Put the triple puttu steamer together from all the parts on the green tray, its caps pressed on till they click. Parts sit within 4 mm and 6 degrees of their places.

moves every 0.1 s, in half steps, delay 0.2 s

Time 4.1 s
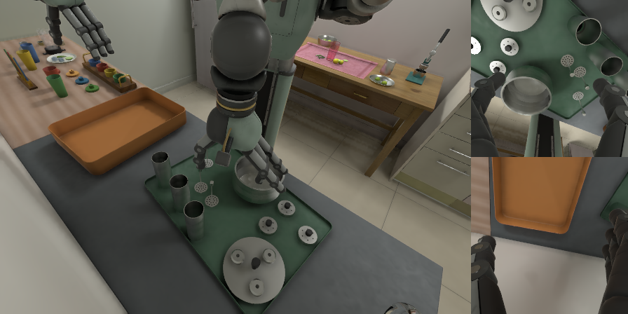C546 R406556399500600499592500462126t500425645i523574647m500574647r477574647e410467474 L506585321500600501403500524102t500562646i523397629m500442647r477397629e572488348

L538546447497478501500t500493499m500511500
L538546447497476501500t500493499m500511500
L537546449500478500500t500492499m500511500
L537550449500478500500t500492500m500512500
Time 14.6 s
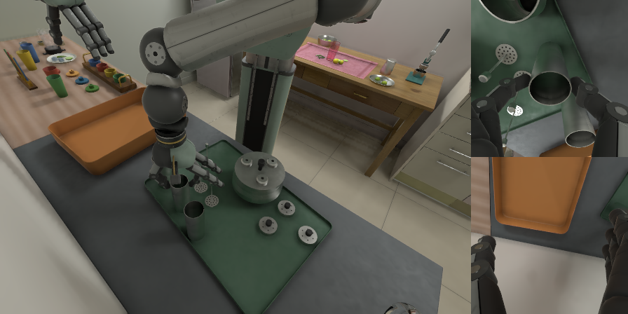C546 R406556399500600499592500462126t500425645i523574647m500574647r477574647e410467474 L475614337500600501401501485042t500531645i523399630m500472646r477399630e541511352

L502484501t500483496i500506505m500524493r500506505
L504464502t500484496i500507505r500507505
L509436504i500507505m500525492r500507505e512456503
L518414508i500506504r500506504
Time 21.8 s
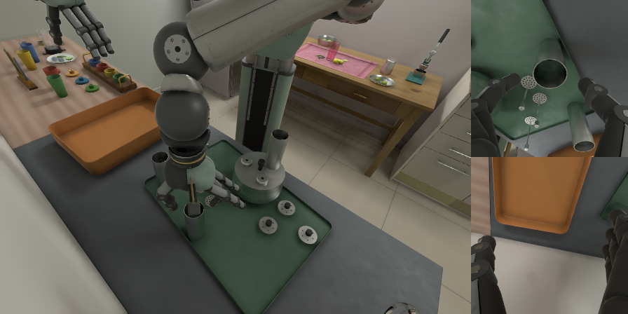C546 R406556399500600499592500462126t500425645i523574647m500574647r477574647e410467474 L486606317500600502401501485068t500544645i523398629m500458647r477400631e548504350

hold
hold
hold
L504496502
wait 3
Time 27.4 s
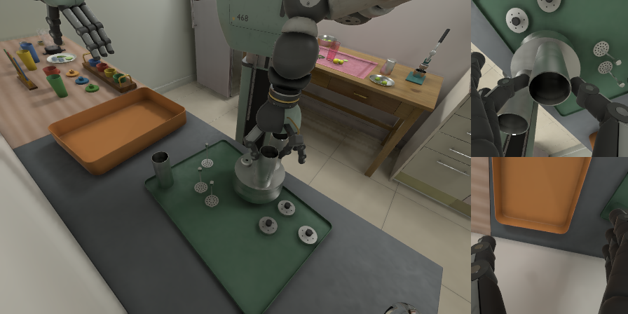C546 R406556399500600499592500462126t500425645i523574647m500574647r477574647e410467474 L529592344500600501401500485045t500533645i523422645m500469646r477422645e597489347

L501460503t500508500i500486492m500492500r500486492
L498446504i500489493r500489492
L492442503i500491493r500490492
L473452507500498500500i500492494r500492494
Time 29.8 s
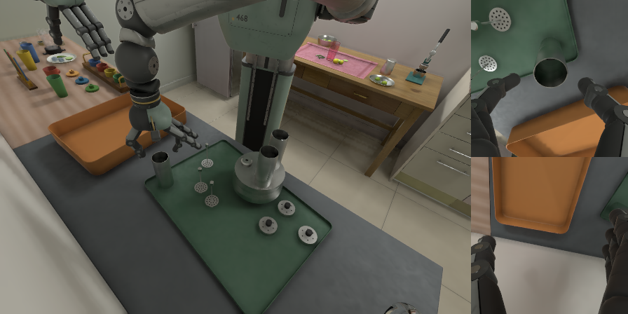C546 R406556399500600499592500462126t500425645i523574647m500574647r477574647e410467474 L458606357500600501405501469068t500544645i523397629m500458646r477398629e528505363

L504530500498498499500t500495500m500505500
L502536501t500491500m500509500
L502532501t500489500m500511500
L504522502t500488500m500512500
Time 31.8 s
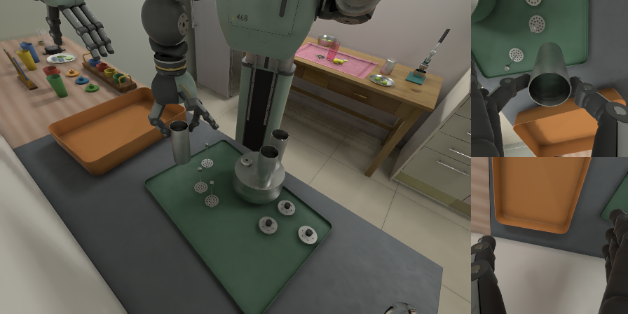C546 R406556399500600499592500462126t500425645i523574647m500574647r477574647e410467474 L476586358500600500414500450040t500530645i523413641m500472646r477419644e548490355

L606476509503466499500r500502501e595470491
L607484507503466499500e595474495
L601494509501468498500e589492492
L583510507500474500500e568508491
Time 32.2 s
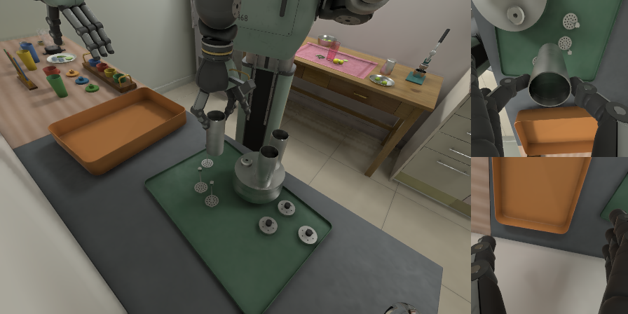C546 R406556399500600499592500462126t500425645i523574647m500574647r477574647e409467474 L499579359500600500430500429040t500530645i523413641m500472646r477421645e570482351

L561522506500480500500
L538532504501488498500
L517536501501494498500
L505522502
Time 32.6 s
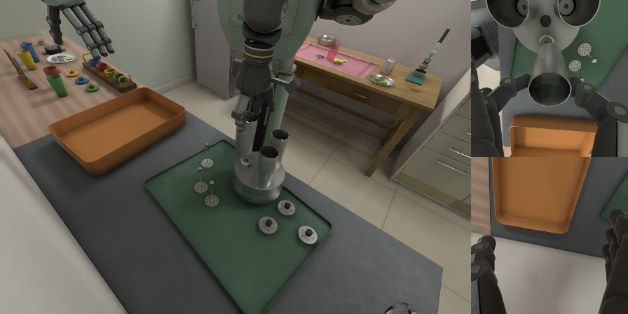C546 R406556399500600499592500462126t500425645i523574647m500574647r477574647e409467474 L517581361500600500446500416040t500530645i523413641m500472646r477422645e586483349

hold
hold
hold
L501510498
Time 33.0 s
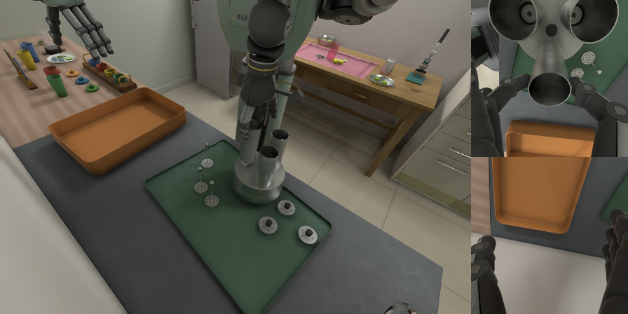C546 R406556399500600500592500462126t500425645i523574647m500574647r477574647e409467474 L519586361501600501448501415040t500530645i523413641m500472646r477422645e587486348

L500520496499500497500
L501524498
L502522501
L504518502
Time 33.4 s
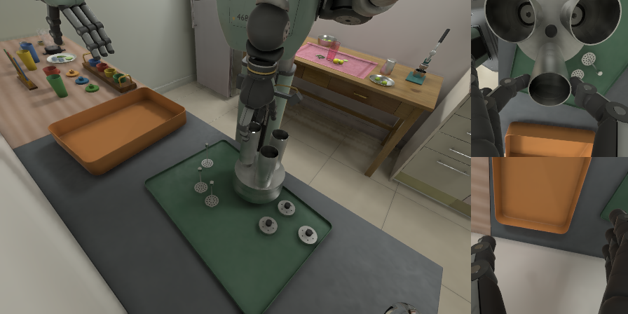C546 R406556399500600499592500462126t500425645i523574647m500574647r477574647e409467474 L519588360502600500448501415040t500530645i523413641m500472646r477422645e585487347

L504512502
hold
L502500501
hold
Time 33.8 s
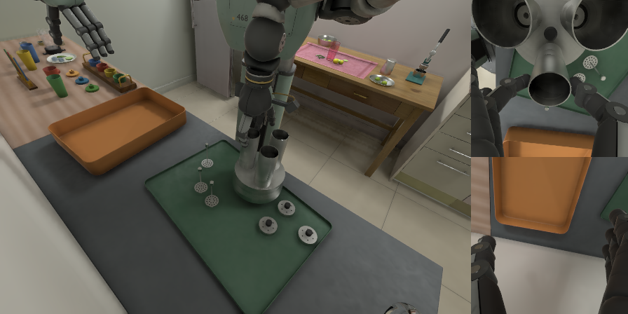C546 R406556399500600499592500462126t500425645i523574647m500574647r477574647e409467474 L519592360502600500448501415040t500530645i523413641m500472646r477422645e584489346

hold
L504500502t500488497m500519495
L504502502t500496499m500507499
Lt500501500m500499500
L502500501
L502498501t500501500
Lm500499500
L504496502t500503500m500498500
L504490502t500507500i500495496m500493500r500492496
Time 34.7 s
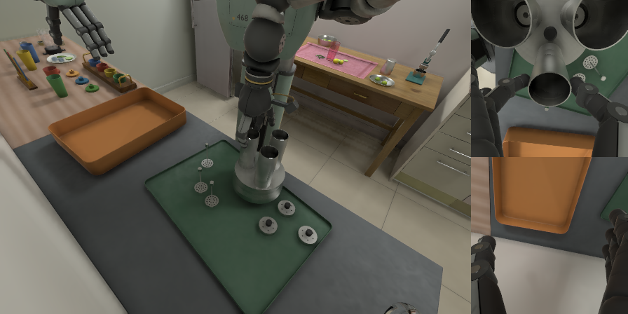C546 R406556399500600499592500462126t500425645i523574647m500574647r477574647e409467474 L519592360502600500448501415044t500532645i523413641m500470646r477422645e584489346

L502478501t500509500i500492494m500491500r500486492
L502468501t500507500i500491494m500493500r500486492
L501462503t500504500i500489492r500487491
L498464504i500491493r500488491
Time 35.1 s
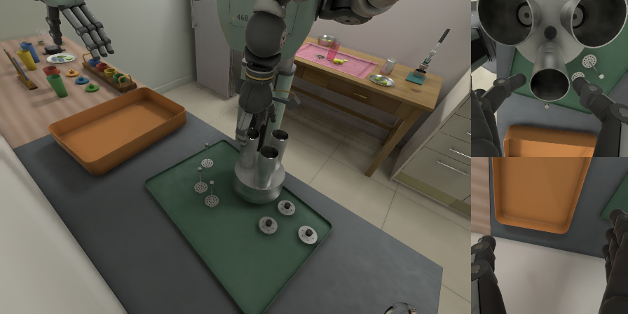C546 R406556399500600499592500462126t500425645i523574647m500574647r477574647e409467474 L519589360502600500448501415057t500538645i523408638m500463646r477413641e584488347

L486480511e483484508
L468498523503500499500i500497497r500494495e459494503
L446510532e436506501
L431516541504500500500i500499499e419512505
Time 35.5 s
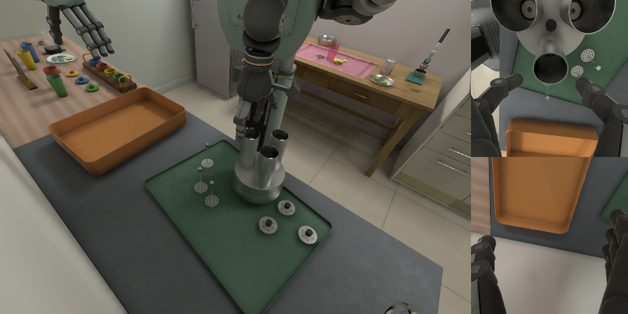C546 R406556399500600499592500462126t500425645i523574647m500574647r477574647e409467474 L516584362502600500448501415061t500540645i523399630m500461646r477400631e584484348

L426524547505500498500i500497497r500499499
L426532547505500498500
L435546541
L446556532502500501500
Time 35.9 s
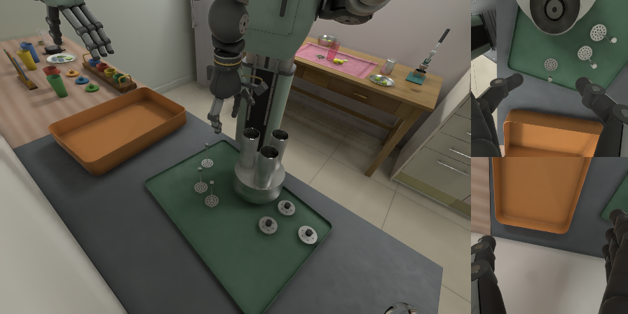C546 R406556399500600499592500462126t500425645i523574647m500574647r477574647e410467474 L500588371504600504448505415062t500541645i523400631m500461646r477398629e567486350

L462566525502500501500
L477568516502500501500
L491558509
L498540504
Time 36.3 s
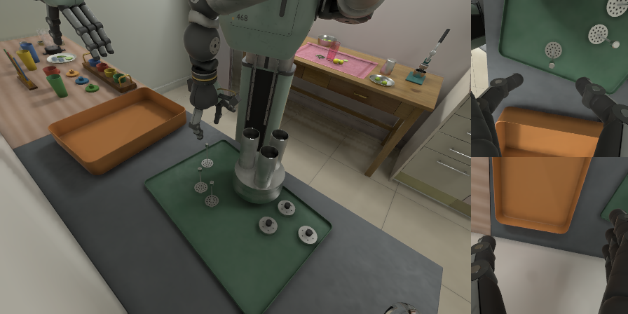C546 R406556399500600499592500462126t500425645i523574647m500574647r477574647e410467474 L489602378505600506448507415062t500541645i523400631m500461646r477398629e551495351

L502520501
hold
hold
L502502501t500498500i500498498m500502500
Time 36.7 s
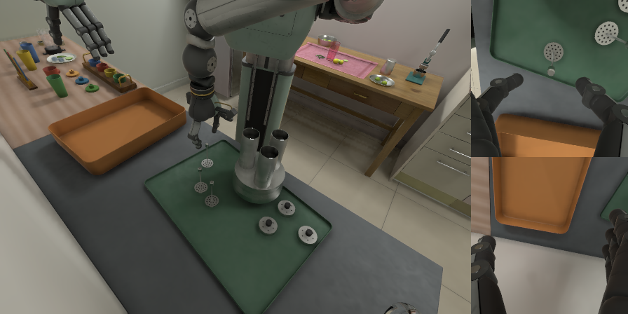C546 R406556399500600499592500462126t500425645i523574647m500574647r477574647e410467474 L488609378504600506448508415062t500541645i523400631m500461646r477398629e547502351

L502504501t500495500m500505500
hold
Lt500495500m500505500
Lt500495500i500497497m500505500
Lt500495500m500505500
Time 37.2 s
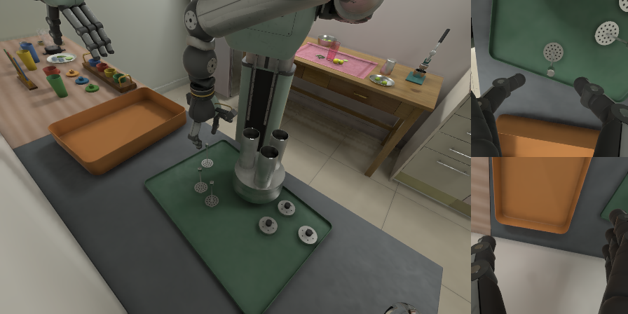C546 R406556399500600499592500462126t500425645i523574647m500574647r477574647e410467474 L488610378504600506448508415055t500538645i523401632m500465646r477398629e547503351

Lt500495500m500505500
L504500502t500495500m500505500
L504508502t500495500m500505500
L502518501t500495500m500505500
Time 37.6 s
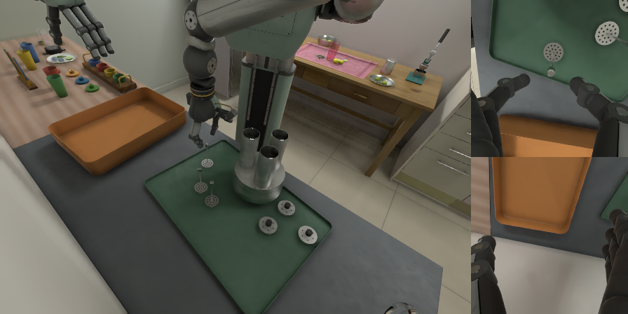C546 R406556399500600499592500462126t500425645i523574647m500574647r477574647e410467474 L488610378504600506448507415045t500533645i523401632m500470646r477398629e547503351

L502524501502502501500t500495500m500505500e493512501
L503526503t500495500m500505500
L501518503t500495500m500505500
L502508501t500495500m500505500
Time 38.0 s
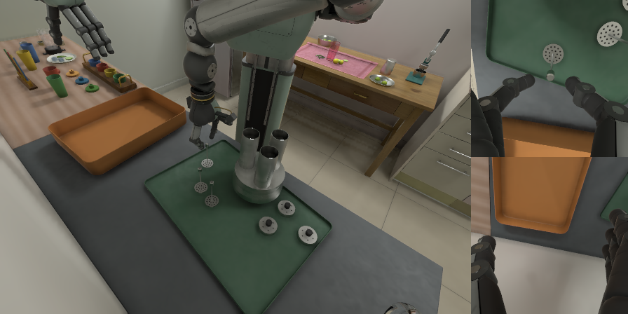C546 R406556399500600499592500462126t500425645i523574647m500574647r477574647e410467474 L488614378504600507447508415034t500527645i523401632m500476646r477398629e546505351

Lt500495500m500505500
Lt500495500m500505500
Lt500495500m500505500
L502496501t500495500m500505500
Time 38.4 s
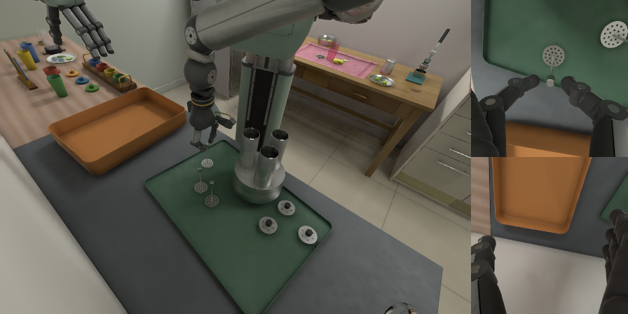C546 R406556399500600499592500462126t500425645i523574647m500574647r477574647e410467474 L488616379504600507447508416023t500522645i523401632m500482646r477398629e545506351

L502484501t500495500m500505500
L504466502t500495500m500504500
L504440500t500495500m500503500
L504416502t500498499i500497497m500504498r500501501
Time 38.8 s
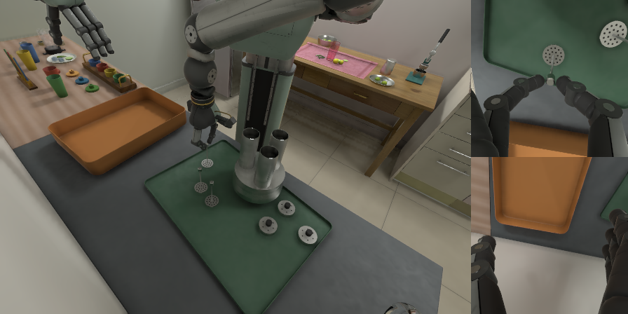C546 R406556399500600499592500462126t500425645i523574647m500574647r477574647e410467474 L488615379504600507447508415011t500516645i523401632m500487647r477398629e546505351

L504402502t500495498i500499499m500509497r500504504
L504394502t500499500i500496497m500500501r500499500
L507396499t500498499i500496497m500502499r500501500e526436516
L517396492t500501501i500496496m500496501r500499498e535434516
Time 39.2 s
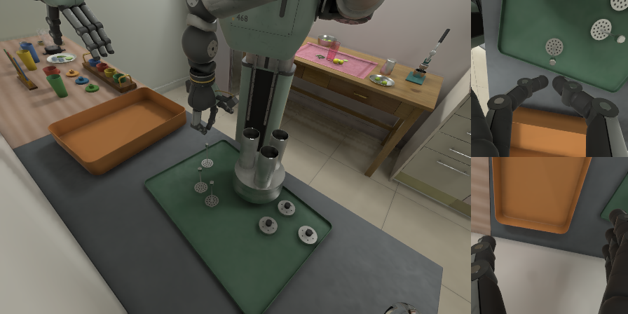C546 R406556399500600499592500462126t500425645i523574647m500574647r477574647e410467474 L488598378504600507447508415002t500512644i523402633m500492645r477398630e550495352

L534406483t500500501i500498498m500497501r500498498e550440512
L550412472i500497498e566432519
L565426464500500500500i500497497e578440518
L576440460i500498498
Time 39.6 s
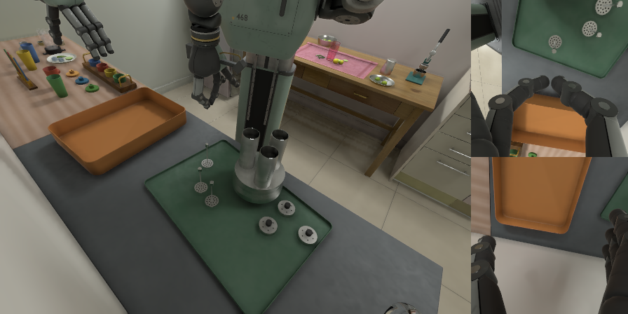C546 R406556399500600499592500462126t500425645i523574647m500574647r477574647e409467474 L492576376504600507447508415002t500512644i523400632m500492646r477401633e559481355

L579450457r500496497
L577462456e578466518
L565478464r500498498e561470521
L551494475e543492507
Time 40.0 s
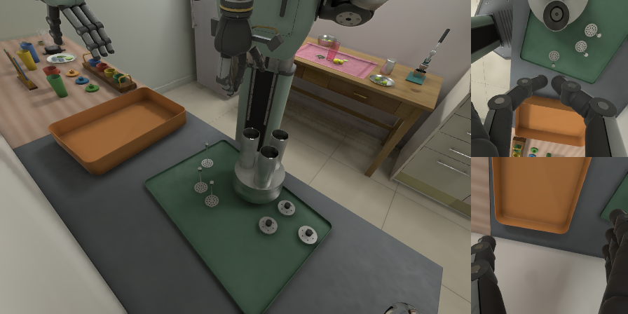C546 R406556399500600499592500462126t500425645i523574647m500574647r477574647e410467474 L507562367503600507447507415003t500511645i523398629m500490647r477399631e578471357

L532512484e522508495
L516522490e506512492
L508518497e497508492
hold
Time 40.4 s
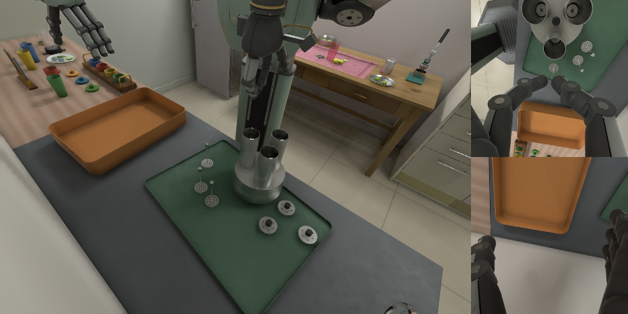C546 R406556399500600499592500462126t500425645i523574647m500574647r477574647e409467474 L518560361503600507447508415003t500511645i523397629m500490647r477397629e589468359

hold
hold
L495508506
L491518509499498502500
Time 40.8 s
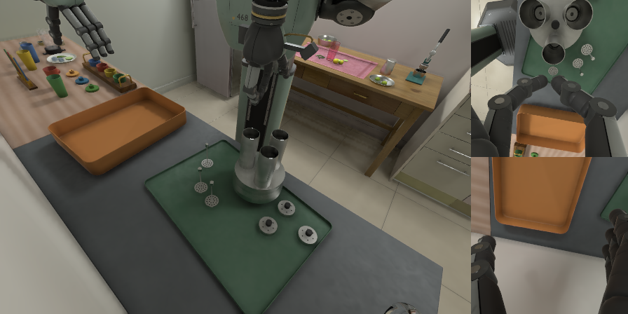C546 R406556399500600499592500462126t500425645i523574647m500574647r477574647e409467474 L519563360504600507447508415003t500511645i523397629m500490647r477397629e589469358

L495520506
L499516502
L504522502
L504532502
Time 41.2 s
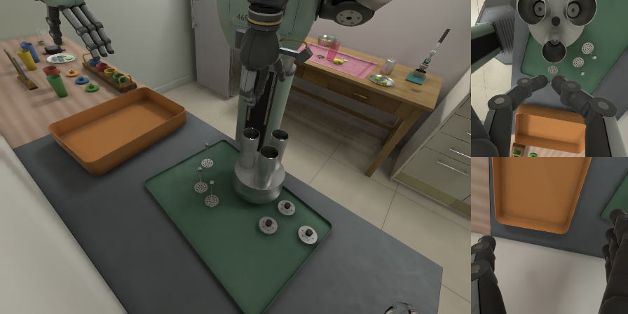C546 R406556399500600499592500462126t500425645i523574647m500574647r477574647e409467474 L517566361503600506448507415003t500511645i523397629m500490647r477397629e588471357

L502552501
L502572501
L504574502e480538477
L502564501e482532483
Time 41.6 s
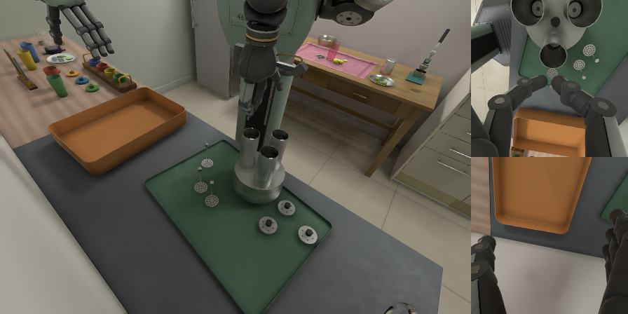C546 R406556399500600499592500462126t500425645i523574647m500574647r477574647e409467474 L517574361503600506448507415003t500511645i523397629m500490647r477397629e586475354

L504542502e486524487
L503526503e491516491
L503512503
hold
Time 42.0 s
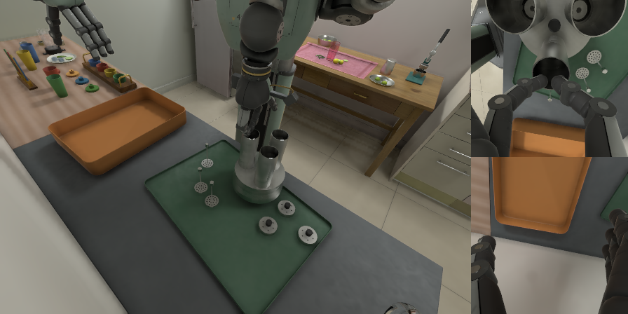C546 R406556399500600500592500462126t500425645i523574647m500574647r477574647e409467474 L517587361503600506448507415003t500511645i523397629m500490647r477397629e582482350

Lt500502501
Lt500503501m500496502
Lt500505501m500494502
Lt500509501m500489502
Lt500515501m500484502
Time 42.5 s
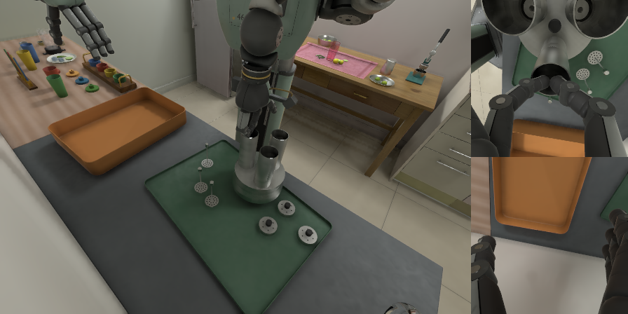C546 R406556399500600499592500462126t500425645i523574647m500574647r477574647e409467474 L517589361503600506448507415000t500510644i523397629m500493645r477397629e582482349

Lt500520501m500478502
Lt500524501m500473502
Lt500524502m500471503
Lt500524502m500470504
Lt500524504m500468506
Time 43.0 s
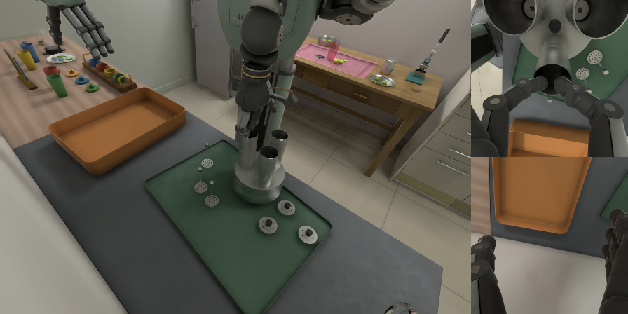C546 R406556399500600499592500462126t500425645i523574647m500574647r477574647e409467474 L517588361503600506448507415009t500516642i523397629m500489642r477397629e582482350

Lt500525504m500465506
Lt500526505m500464507
Lt500510504m500489506r500501501
Lt500494500i500504503m500514499r500504504
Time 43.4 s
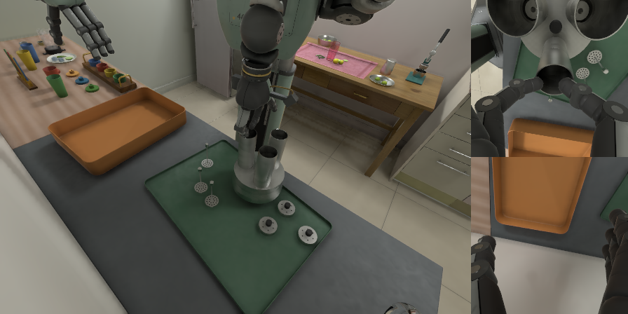C546 R406556400500600499592500462126t500425645i523574647m500574647r477574647e409467473 L517587361503600506448507415020t500521641i523397629m500483641r477397629e582482350

Lt500482498i500506505m500529495r500506505
L504490502t500501500i500499499m500496499r500499499
L504486502t500502501m500489501
L504474502t500501501m500491502
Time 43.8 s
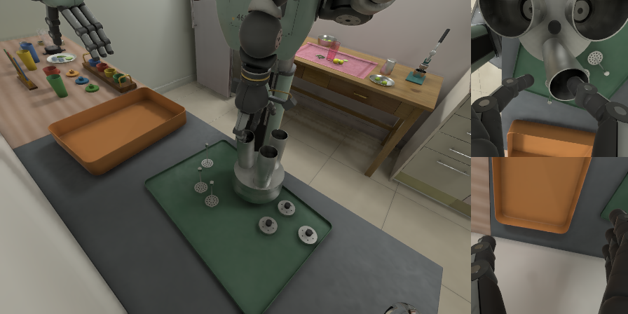C546 R406556399500600500592500462126t500425645i523574647m500574647r477574647e409467474 L517590361503600506448507415031t500527644i523401632m500479645r477400632e582483349

L500462500m500503500
L490452498500502500500t500497500m500505500
L480448495500504500500m500504500
L465464490500506500500t500496499i500501501m500504499r500501501
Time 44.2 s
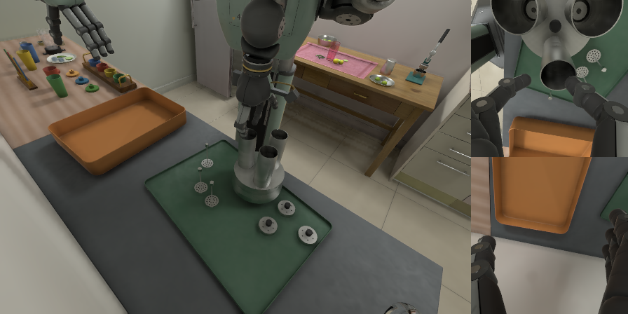C546 R406556399500600499592500462126t500425645i523574647m500574647r477574647e409467474 L517584361503600506448507415038t500527645i523398629m500472646r477398629e583480351

L449486487500508500500t500499500i500499500m500501500r500500499
L431512482501512498500t500498500m500502500r500501500e422506506
L418534478500514500500t500501501m500500501r500499499e407518506
L413550478500514500500t500501500r500499500
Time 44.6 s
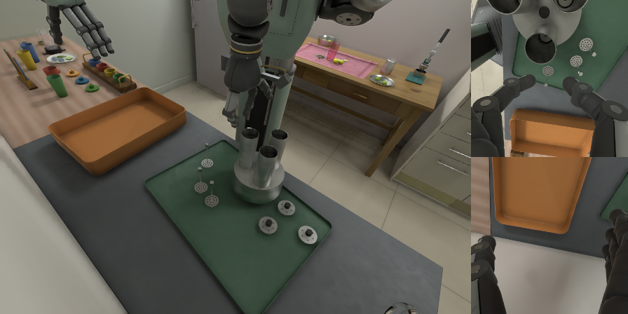C546 R406556399500600499592500462126t500425645i523574647m500574647r477574647e409467474 L509577359504600506444507417030t500525645i523397629m500476646r477398630e577477353

L421558479499512502500
L443562485499508502500
L467564489497506501500
L486574496
